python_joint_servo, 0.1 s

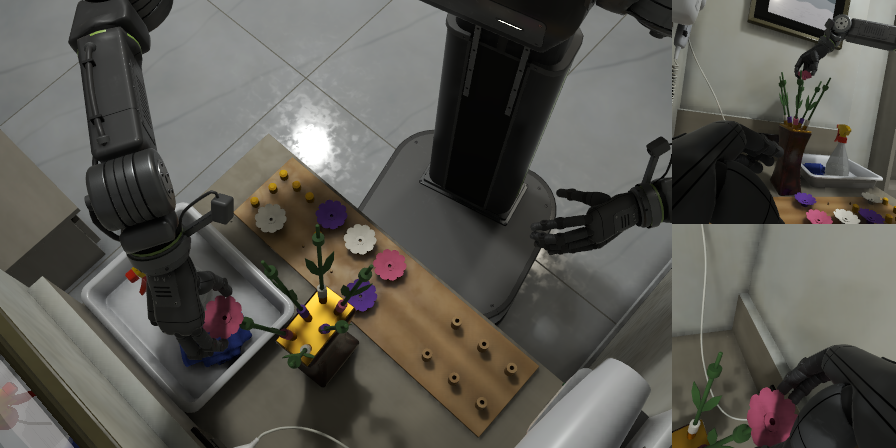R joints 81 33 -76 82 82 -65 28, 597 -69 1116, -24 20 -95, 89 43 -13, 48, tips 14 11 105, 18 71 106, 3 71 106, -8 33 56, -18 33 50. L joints -55 13 22 116 122 -62 -61, 196 200 925, 15 -87 -47, -91 6 -40, 81, tips 13 11 103, 17 -89 104, 3 -90 106, -11 -90 102, -24 -88 86. Torso joints 834. Base. Camera 687 201 1912, -29 -25 -92, -52 85 -6
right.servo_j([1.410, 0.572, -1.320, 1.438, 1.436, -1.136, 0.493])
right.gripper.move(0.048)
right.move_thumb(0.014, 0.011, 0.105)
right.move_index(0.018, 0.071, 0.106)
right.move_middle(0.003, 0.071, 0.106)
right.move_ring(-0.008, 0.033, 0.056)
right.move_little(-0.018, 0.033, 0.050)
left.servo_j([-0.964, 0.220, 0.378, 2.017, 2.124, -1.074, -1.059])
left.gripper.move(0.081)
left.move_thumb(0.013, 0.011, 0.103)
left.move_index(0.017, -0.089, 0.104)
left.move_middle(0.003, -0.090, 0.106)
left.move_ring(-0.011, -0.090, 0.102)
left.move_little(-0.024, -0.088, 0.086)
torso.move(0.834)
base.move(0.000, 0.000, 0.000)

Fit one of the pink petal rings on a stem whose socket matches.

right.servo_j([1.405, 0.574, -1.322, 1.445, 1.431, -1.132, 0.499])
right.gripper.move(0.033)
right.move_thumb(0.014, 0.014, 0.105)
right.move_index(0.018, 0.070, 0.105)
right.move_middle(0.003, 0.069, 0.105)
right.move_ring(-0.008, 0.034, 0.056)
right.move_little(-0.018, 0.033, 0.051)
